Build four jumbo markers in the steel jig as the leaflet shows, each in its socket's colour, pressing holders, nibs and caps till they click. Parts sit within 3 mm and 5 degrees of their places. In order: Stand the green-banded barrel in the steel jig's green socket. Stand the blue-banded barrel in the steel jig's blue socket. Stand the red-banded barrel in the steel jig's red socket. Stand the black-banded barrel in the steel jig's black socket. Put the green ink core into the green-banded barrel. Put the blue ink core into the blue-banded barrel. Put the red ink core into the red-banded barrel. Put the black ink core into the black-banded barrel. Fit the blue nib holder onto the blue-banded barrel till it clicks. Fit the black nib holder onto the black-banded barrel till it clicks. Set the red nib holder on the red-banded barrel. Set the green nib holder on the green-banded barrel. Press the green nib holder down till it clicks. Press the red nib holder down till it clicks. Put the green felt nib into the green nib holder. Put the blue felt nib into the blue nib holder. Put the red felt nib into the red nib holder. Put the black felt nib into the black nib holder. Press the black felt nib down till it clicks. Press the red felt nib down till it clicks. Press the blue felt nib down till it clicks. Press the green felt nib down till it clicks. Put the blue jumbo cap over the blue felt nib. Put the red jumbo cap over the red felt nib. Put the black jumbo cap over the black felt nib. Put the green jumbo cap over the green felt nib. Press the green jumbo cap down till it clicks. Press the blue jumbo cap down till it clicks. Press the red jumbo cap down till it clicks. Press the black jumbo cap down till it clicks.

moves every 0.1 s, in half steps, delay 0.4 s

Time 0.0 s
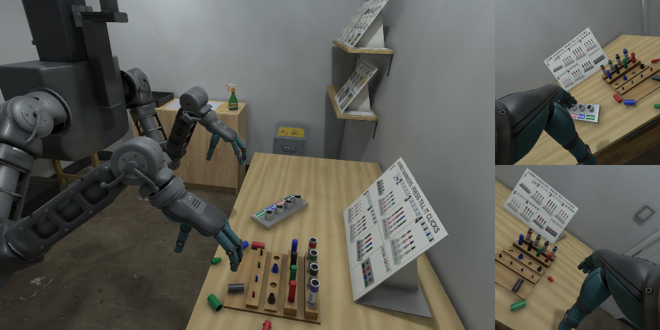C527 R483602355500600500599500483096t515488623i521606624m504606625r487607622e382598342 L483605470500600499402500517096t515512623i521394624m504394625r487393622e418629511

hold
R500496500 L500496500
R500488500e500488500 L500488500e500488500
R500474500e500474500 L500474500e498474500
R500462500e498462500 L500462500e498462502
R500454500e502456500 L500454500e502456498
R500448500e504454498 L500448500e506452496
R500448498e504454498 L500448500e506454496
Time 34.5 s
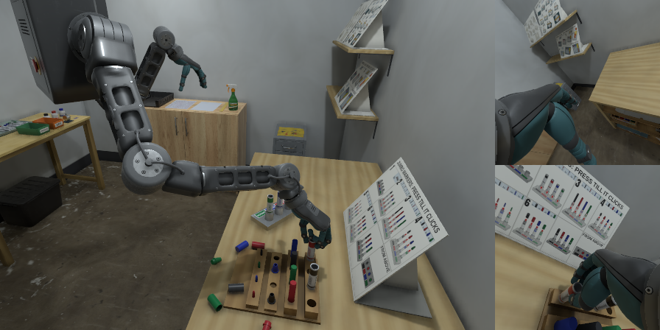C527 R550644412499600500591501458018t515528624i524561625m506562625r490540566e446574388 L443562561501600499425500434096t515512623i521394624m504394625r487393622e369586538

R500470500t501509498i499494498m500495498r500500497
R500450500t501510497m500494498
R500436500500498500500r500501497
R500430520500494500500e506480478
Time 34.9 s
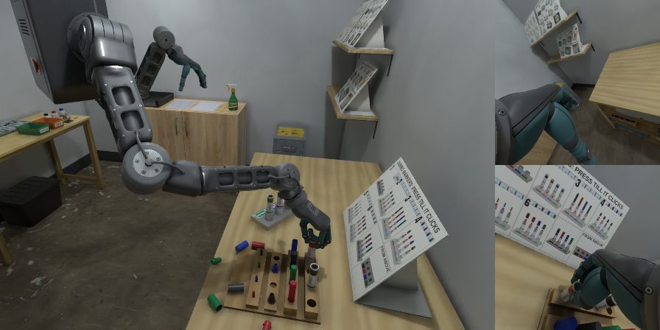C527 R550644412499600500591501458015t515531624i524562625m506561625r490540563e446574388 L443562561501600499425500434096t515512623i521394624m504394625r487393622e369586538

R495432554498488500500r500501497
R493446586500484500500
R490464604500480500500
R488478610500478500500r500501498
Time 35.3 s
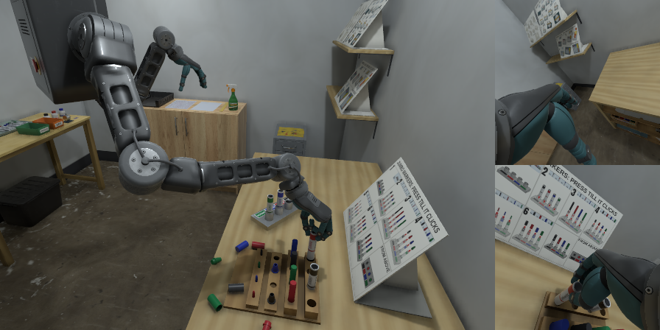C527 R550633412499600500591501458015t515531624i524561625m507561625r490541560e446571384 L443562561501600499425500434096t515512623i521394624m504394625r487393622e369586538

R488486612500476500500
R488490612500476500500
R490490612500474500500e529508537
R490492612500474500500e529508541
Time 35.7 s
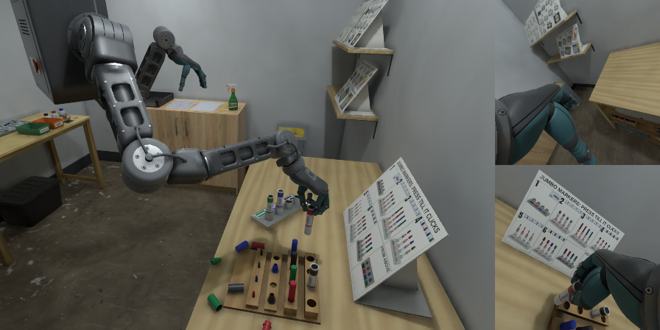C527 R549623427500600499595500468015t515531624i524561625m507561625r490542557e448571385 L443562561501600500425500434096t515512623i521394624m504394625r487393622e369586538

R490494612500476500500e527510546
R488500612502478500500
R488510608502480500500
R490522588500482498500
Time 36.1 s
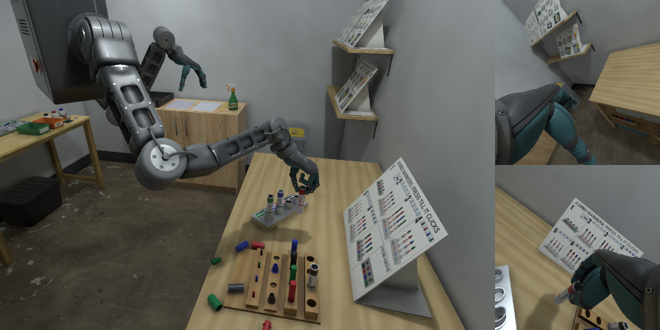C527 R546621451500600499599500485015t515531624i524561625m507561625r490542556e454573393 L443562561501600500425500434096t515512623i521394624m504394625r487393622e369586538

R493538562500486498500
R497544534500492500500
R498538514502496500500
R500522502
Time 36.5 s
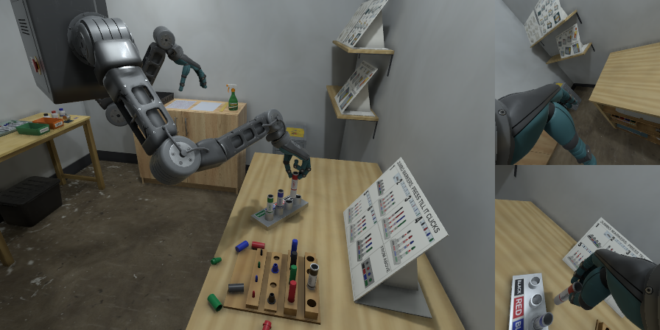C527 R544620474501600499600499502015t515531624i524561625m507561625r490542556e459576404 L443562561501600500425500434096t515512623i521394624m504394625r487393622e369586538

R500510498
R500502498500500500500
R500500500
hold
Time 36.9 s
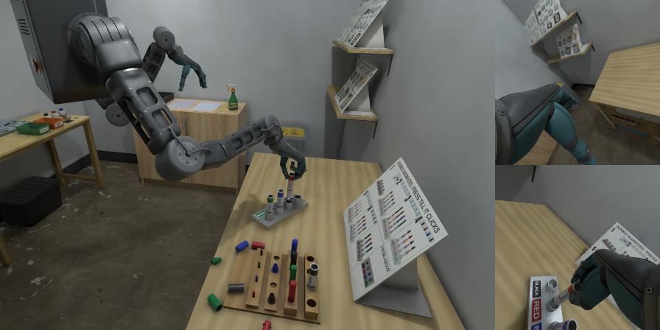C527 R543628483501600499600499509015t515531624i524561625m507561625r490542556e459578410 L443562561501600500425500434096t515512623i521394624m504394625r487393622e369586538

hold
R500502500498500500500
R498506500496500502500
R498508500
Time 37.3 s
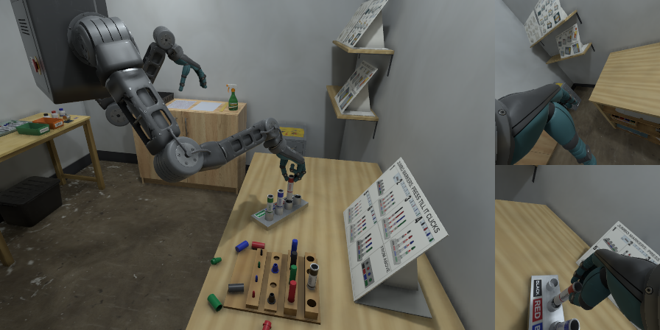C527 R543629483501600499600499509015t515531624i524561625m507561625r490542556e459579410 L443562561501600499425500434096t515512623i521394624m504394625r487393622e369586538

R500508500
R502510500
R500512500
R500514500
R500516500
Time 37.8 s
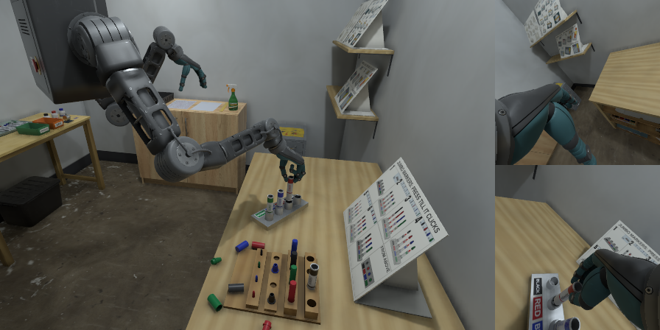C527 R542631483501600498600500509015t515531624i524561625m507561625r490542556e459579411 L443562561501600499425500434096t515512623i521394624m504394625r487393622e369586538

R500520500
R500524500
R500526500
R500522500
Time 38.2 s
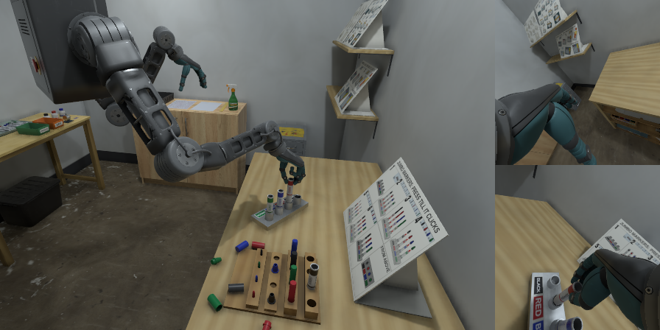C527 R542633483500600498600500509015t515531624i524561625m507561625r490542556e458579411 L443562561501600499425500434096t515512623i521394624m504394625r487393622e369586538

R500514500
R500510500
hold
hold
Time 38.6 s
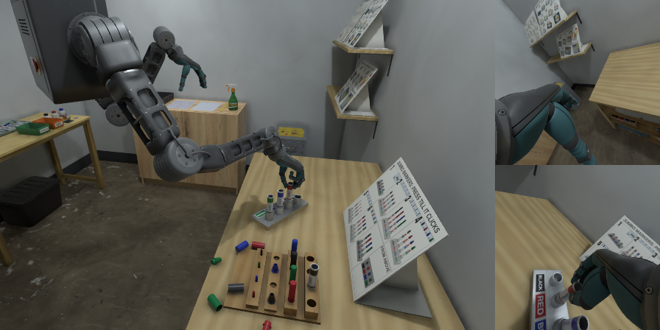C527 R542638483500600498600500509015t515531624i524561625m507561625r490542556e458580412 L443562561501600499425500434096t515512623i521394624m504394625r487393622e369586538

hold
hold
hold
Rt500505499i499498500m500497499
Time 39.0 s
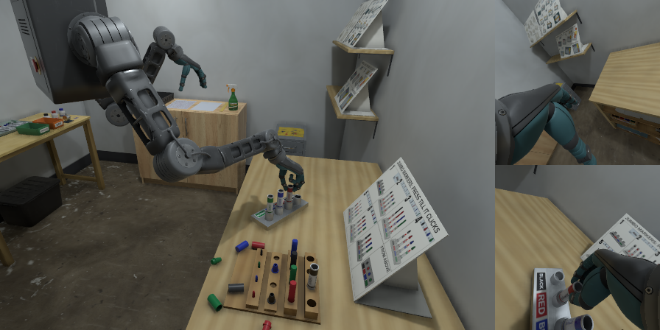C527 R543640483501600498600500509015t515531624i524561625m507560625r490542556e457580413 L443562561501600499425500434096t515512623i521394624m504394625r487393622e369586538

Rt499500500i500499500m500499500
Rt500498500i500502500m500502500
Rt500496500i500504500m500504500
Rt500493500i500509500m500510500r500499503
Rm500509500r500499505
Rt500497500m500505500r500498506
Rr500499506
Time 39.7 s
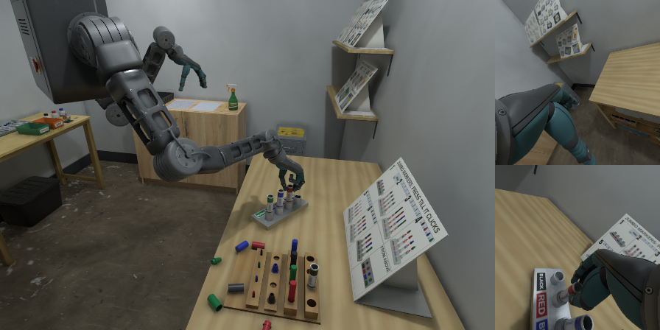C527 R542640483501600498600500509020t515528624i524563625m507563625r490542556e457580413 L443562561501600499425500434096t515512623i521394624m504394625r487393622e369586538

R500484500r500499505
R500454498
R502434478500504500500
R503434442500508500500r500500501e505478446
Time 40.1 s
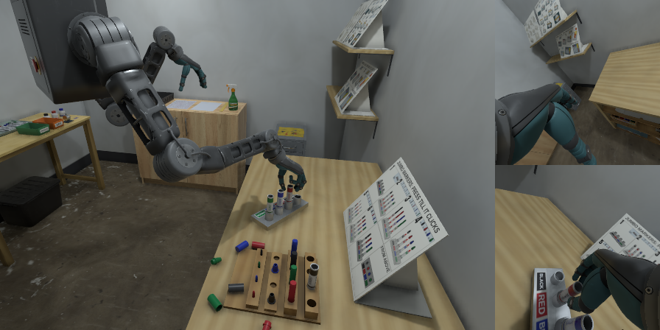C527 R542640483501600498600500509033t515523624i524570625m507571625r490541561e457580413 L443562561501600499425500434096t515512623i521394624m504394625r487393622e369586538

R502452410500512500500
R502470392500514500500
R502486386500516502500
R502494384500518502500
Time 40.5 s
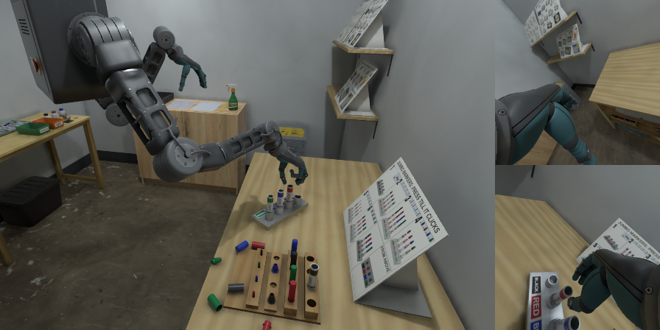C527 R543630480501600498600499507033t515523624i524571625m507571625r490540565e458579410 L443562561501600499425500434096t515512623i521394624m504394625r487393622e369586538

R504498384500518502500
R502500384500520500500
R502500384500520500500e467476449
R502500384500520500500e469476453
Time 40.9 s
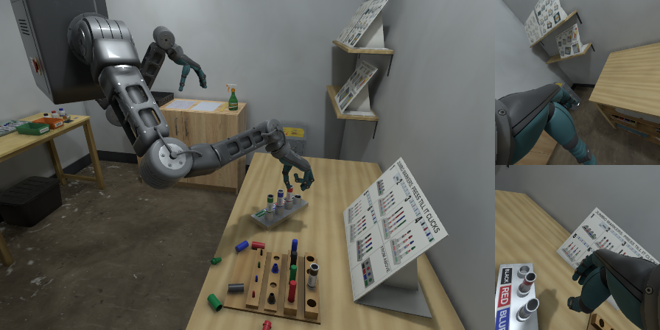C527 R543625457500600498600500497033t515523624i524571625m507571625r490540566e455574395 L443562561501600499425500434096t515512623i521394624m504394625r487393622e369586538

R504500384500520500500e469478459
R502500386500520500500
R502502386500518500500
R502504386500516500500
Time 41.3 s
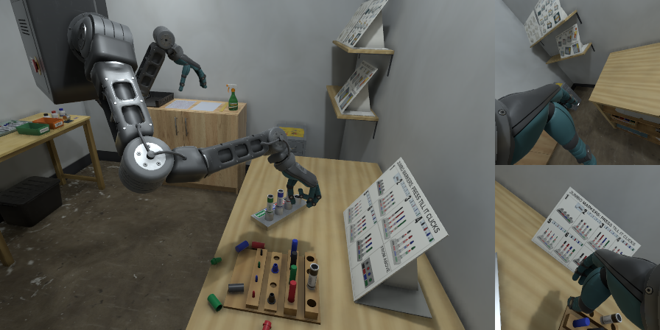C527 R544625430499600499598501481033t515523624i524571625m507571625r490540566e446568381 L443562561501600499425500434096t515512623i521394624m504394625r487393622e369586538

R500508386500516500500
R500516390500516500500
R502530408500512500500e488494490
R501542436500510500500e498500498
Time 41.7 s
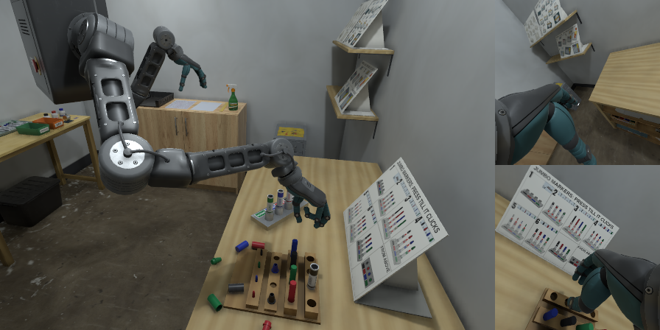C527 R545625406499600500595501468033t515523624i524571625m507571625r490540566e440565375 L443562561501600499425500434096t515512623i521394624m504394625r487393622e369586538

R501546464
R500538488500504500500
R500524498
R502510502
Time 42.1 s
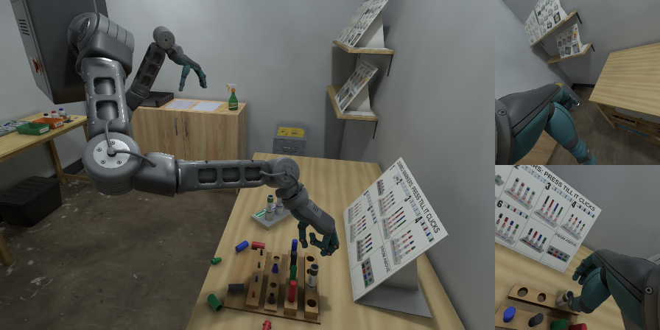C527 R545631386498600500591501459033t515523624i524571625m507571625r490540566e437564372 L443562561501600499425500434096t515512623i521394624m504394625r487393622e369586538

hold
hold
hold
hold
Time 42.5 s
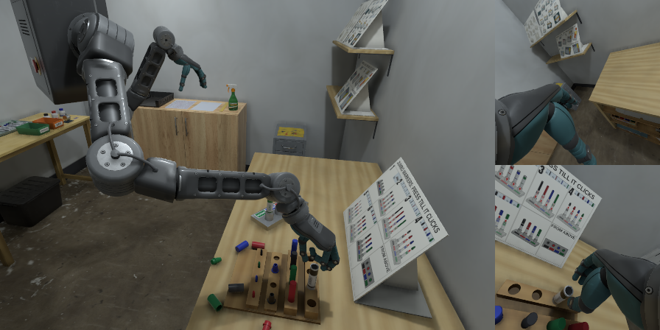C527 R545637385498600500591502458033t515523624i524571625m507571625r490540566e437565374 L443562561501600500425500434096t515512623i521394624m504394625r487393622e369586538

R500510502
R502518506
R502520506
R502518504
R500520500
R502520500
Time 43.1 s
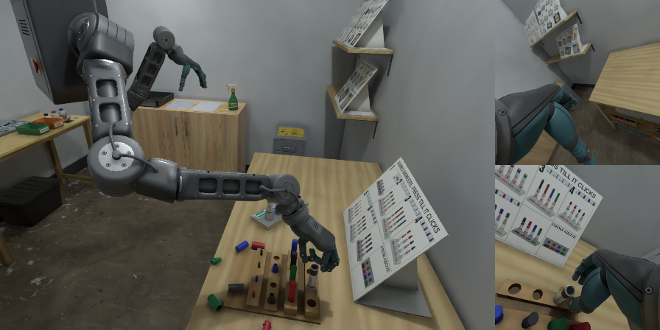C527 R545638385498600500591502458033t515523624i524571625m507571625r490540566e438566374 L443562561501600499425500434096t515512623i521394624m504394625r487393622e369586538

R502516502
R500510500
hold
R500502500
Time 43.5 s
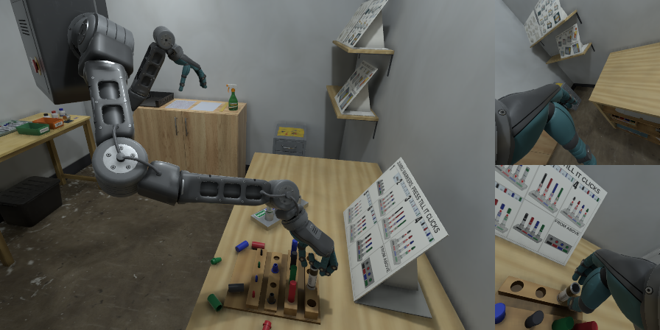C527 R546643386498600500591502458033t515523624i524571625m507571625r490540566e439568377 L443562561501600500425500434096t515512623i521394624m504394625r487393622e369586538

Rt500505500i500495500m500495500
hold
Ri500495500m500495500
Rt500504500i500495500m500495500
Rt500504500i500495500m500495500
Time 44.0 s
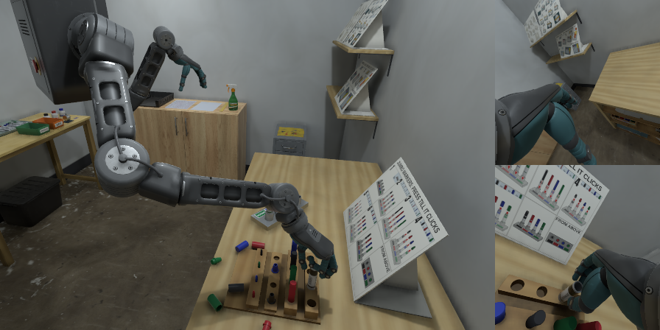C527 R546644386498600500591501458033t515523624i524571625m507571625r490540566e439568377 L443562561501600499425500434096t515512623i521394624m504394625r487393622e369586538

Rt500504500i500495500m500494500
Rt500499500i500495500m500497500
Rt500503499i499498499m500498499
Rt501511497i499497499m499496498r500501498
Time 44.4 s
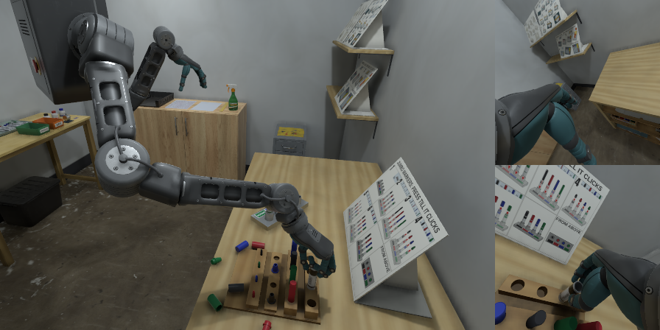C527 R546644386498600500591501458021t515528624i524564625m507564626r490540566e439568377 L443562561501600499425500434096t515512623i521394624m504394625r487393622e369586538

Rt502518495i498495498m499494497r500500497
R500496500t502518495i499493498m499493497
R500480500i498491497m500492496r500500497
R500460500t501516495r500500497
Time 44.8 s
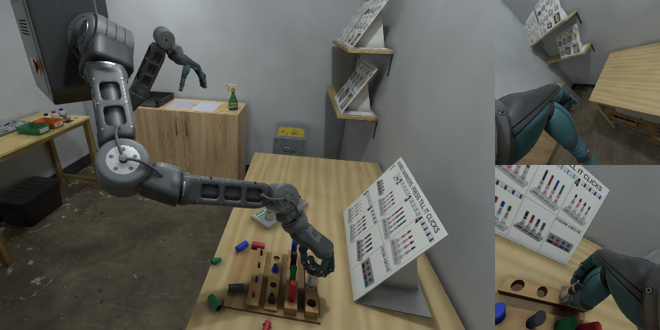C527 R546644386499600500591501458017t515528625i524560626m507561626r490540566e439568377 L443562561501600499425500434096t515512623i521394624m504394625r487393622e369586538

R500442500500498500500i498490497
R502432506m500492497r500501497e496474476
R503432536498494500500
R505440570500490500500
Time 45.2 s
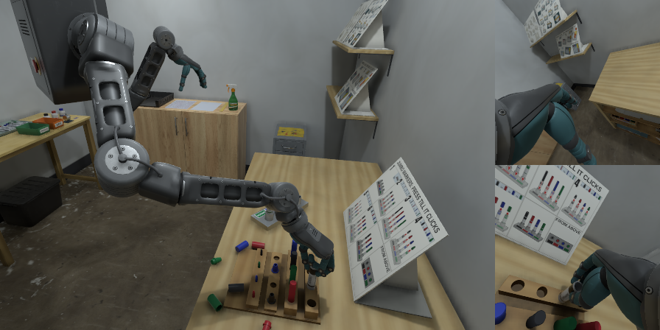C527 R546642386499600500591501458014t515532624i524561626m506560625r490540562e438567376 L443562561501600499425500434096t515512623i521394624m504394625r487393622e369586538

R506456596500488500500r500501497
R508474606500488500500
R508486610500486500500
R508492612500484500500e540506525
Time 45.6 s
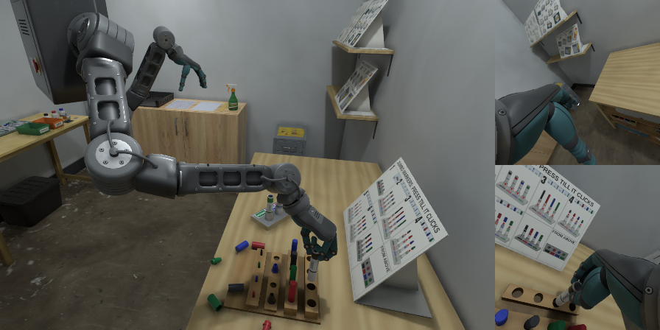C527 R546628391499600499592501461014t515532624i524561626m506560625r490541559e438564373 L443562560501600499425500434096t515512623i521394624m504394625r487393622e369586538

R508494612500482500500
R508492612500482500500
R508494612502482500500
R508494612502482500500
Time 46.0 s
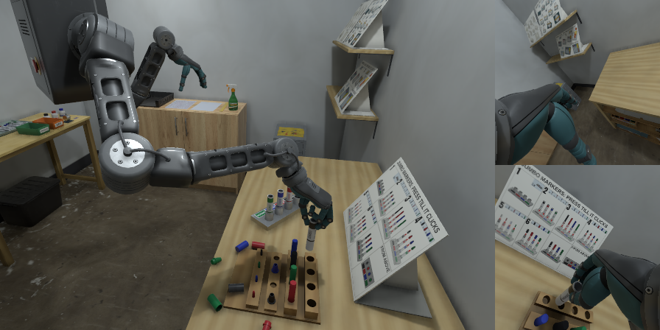C527 R547623410499600499595500468014t515532624i524561626m506560625r490542556e443565376 L443562561501600500425500434096t515512623i521394624m504394625r487393622e369586538

R508494610500482500500
R508494612500482500500
R506494612500484500500
R508494612502484498500
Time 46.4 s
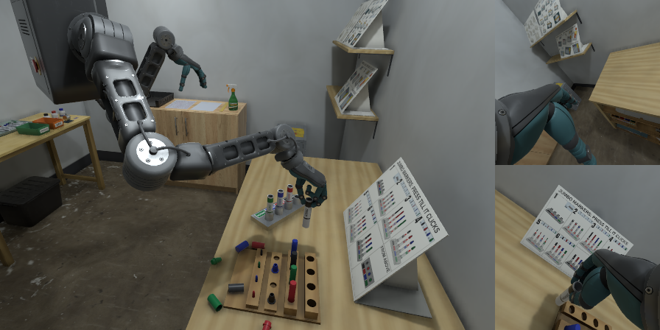C527 R549621434500600499598500481014t515532624i524561626m506560625r490542556e452567383 L443562561501600500425500434096t515512623i521394624m504394625r487393622e369586538

R508496612502484498500
R508500610500484500500
R506508608500486500500
R506518598500488498500
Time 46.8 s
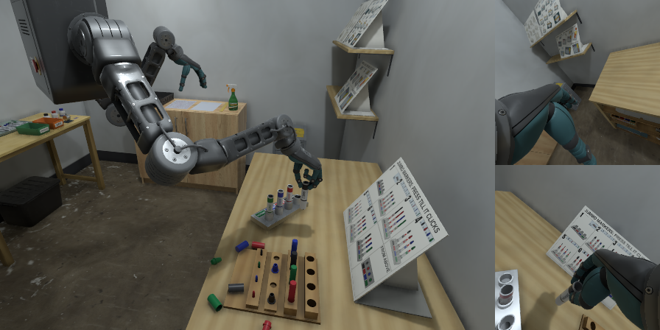C527 R550620460500600499600500495014t515532624i524561626m506560625r490542556e461572399 L443562561501600500425500434096t515512623i521394624m504394625r487393622e369586538

R503534574500490498500
R503542546500494500500
R502540520502496500500
R500530506
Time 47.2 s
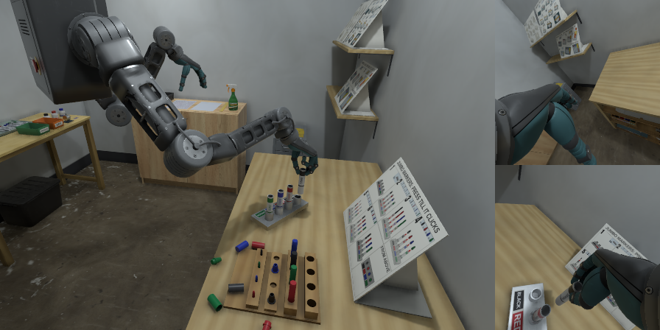C527 R552620483501600499600499505014t515532624i524561626m506560625r490542556e466575415 L443562561501600500425500434096t515512623i521394624m504394625r487393622e369586538

R500518500
hold
R500500500
hold
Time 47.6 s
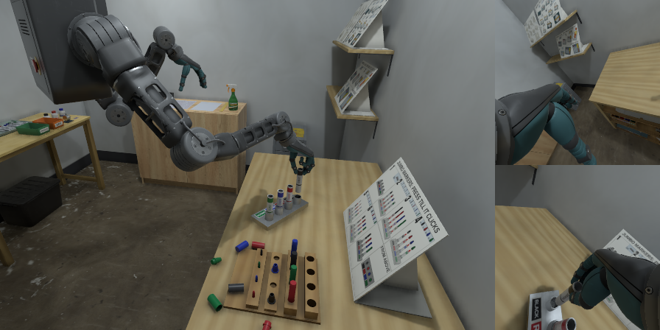C527 R552627492501600499600499510014t515532624i524561626m506560625r490542556e466576421 L443562561501600500425500434096t515512623i521394624m504394625r487393622e369586538

hold
hold
R502506500502500500500
R502512498504500502500
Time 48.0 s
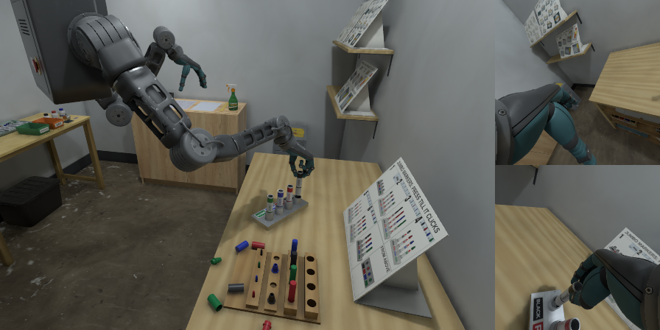C527 R552629492501600500599499510014t515532624i524561626m506560625r490542556e466577421 L443562561501600499425500434096t515512623i521394624m504394625r487393622e369586538

R500516498
R500514498
R500514500
R500514500
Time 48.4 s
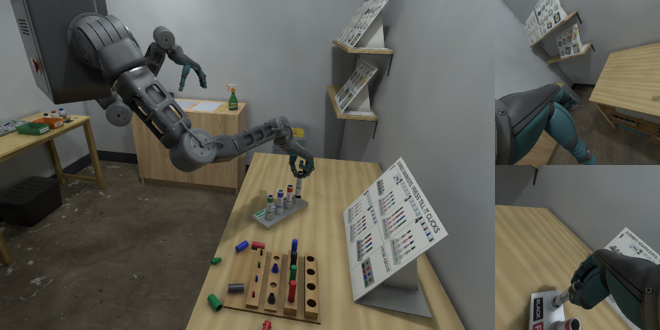C527 R552630492501600501599499510014t515532624i524561626m506560625r490542556e466577421 L443562561501600499425500434096t515512623i521394624m504394625r487393622e369586538

R500520500
R500526500
R500526500
R500520500
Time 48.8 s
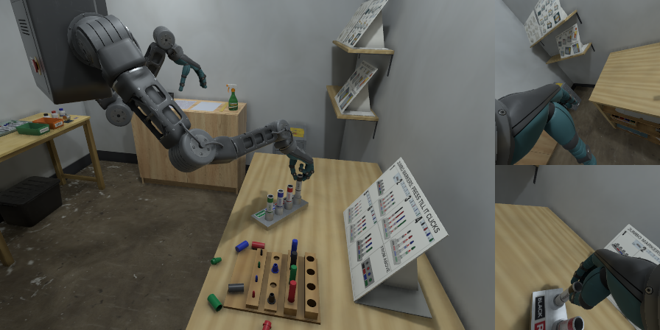C527 R552633492500600502599500510014t515532624i524561626m506560625r490542556e465577421 L443562561501600499425500434096t515512623i521394624m504394625r487393622e369586538

R500514500
R500510500
Rt500516495m499493497r500501500
hold
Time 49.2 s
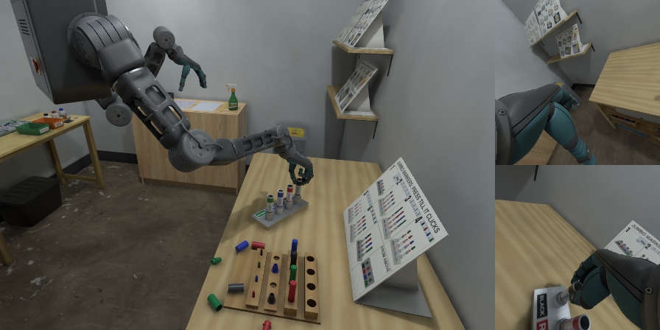C527 R552638492500600502599500510014t515532624i524561626m506560625r490542556e465578422 L443562561501600499425500434096t515512623i521394624m504394625r487393622e369586538

hold
hold
hold
Rt501508498i499495499m500496499
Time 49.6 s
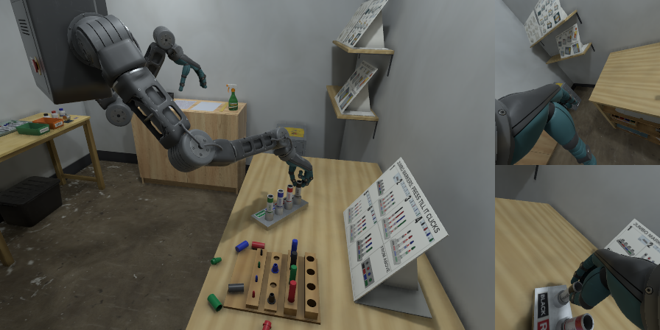C527 R552640492500600502599499510014t514532624i524561626m506561625r490543556e464578423 L443562561501600499425500434096t515512623i521394624m504394625r487393622e369586538

Rt501500500i500500501m500499500
Rt500498500i500502500m500502500
Rt500496500i500504500m500504500
Rt500492500i500511499m500510500r500499502
Rt501492500i500509499m500509499r500498506
Rt501496500i500505499m501505499r500497507
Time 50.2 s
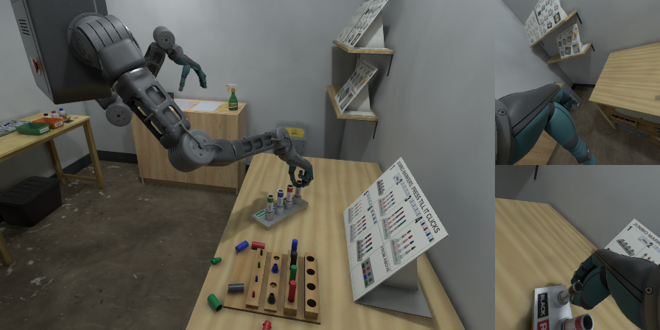C527 R552640492500600502599499510016t514530624i524561627m505561626r490543556e464578423 L443562561501600499425500434096t515512623i521394624m504394625r487393622e369586538

Rr500499506
R500484500r500500504
R500456500500502500500e510490486
R498436480500506500500
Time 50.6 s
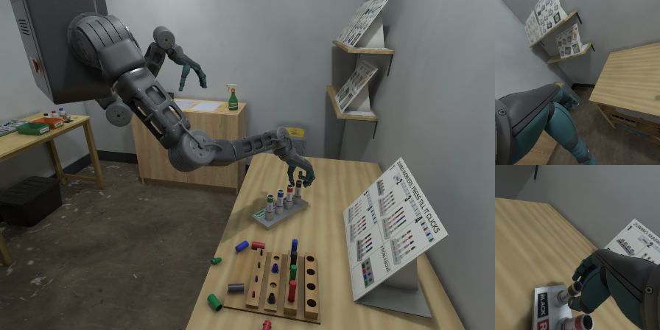C527 R552640492500600501599499510034t514522624i524571625m506571625r490541560e464578423 L443562561501600499425500434096t515512623i521394624m504394625r487393622e369586538

R491436446498510500500r500500501
R481452416498516500500t501504500i500499500m500499500
R478472400500518500500t502516496i499493499m500493498r500500499
R478488394500520502500t501506499i500498500m500498500r500499500
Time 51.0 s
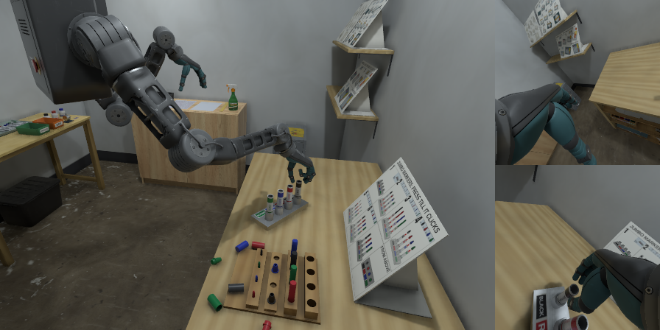C527 R552634492501600502600499509034t514522624i524571625m506571625r490541565e465577422 L443562561501600499425500434096t515512623i521394624m504394625r487393622e369586538

R478498390500522502500t501516496i499492499m499492498r500500498
R478502390498526502500t499492502i501501501m500502501r500500501
R478504390498526500500t499491502
R478502392498526500500e463482437
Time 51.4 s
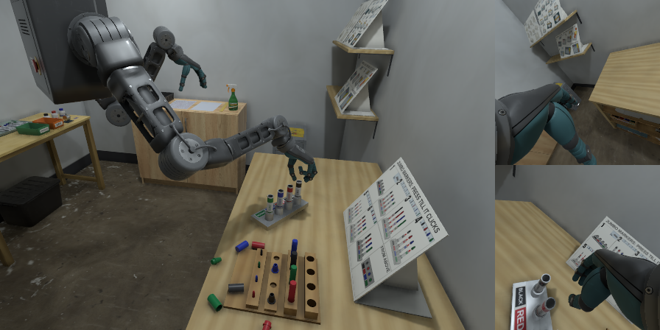C527 R548626471500600501600500496019t516533622i523567625m507567624r490540565e460575404 L443562561501600499425500434096t515512623i521394624m504394625r487393622e369586538

R478502390498526500500
R478502390500526502500i500501500
R478504392500526502500
R478504392498526502500
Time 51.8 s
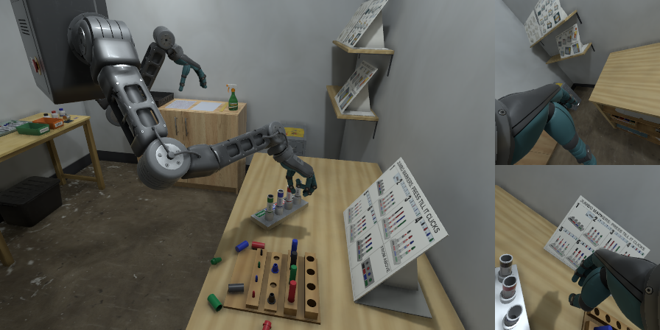C527 R544626450500600501598500480025t515528624i524567625m506568625r490540566e454573393 L443562561501600499425500434096t515512623i521394624m504394625r487393622e369586538

R478502390498526500500e455484463
R476504390498526500500e455484465
R476506390500524500500
R478512394500522502500
